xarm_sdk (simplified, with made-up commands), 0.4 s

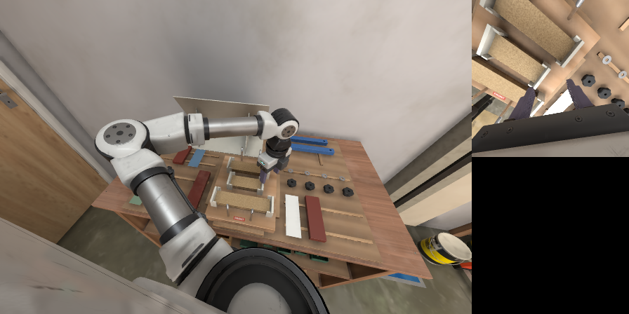R 622 20 125, 0 0 -100, 84 -54 0, 63. Base. Camera 246 26 590, 66 22 -72, 32 -95 0
arm.set_servo_cartesian([622.2, 20.2, 125.0, 179.9, -0.1, 57.0])
arm.set_gripper_position(483)
base.move(0.0, 0.0, 0.0)

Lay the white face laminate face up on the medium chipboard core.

arm.set_servo_cartesian([578.5, -50.9, 120.3, 180.1, 0.2, 28.4])
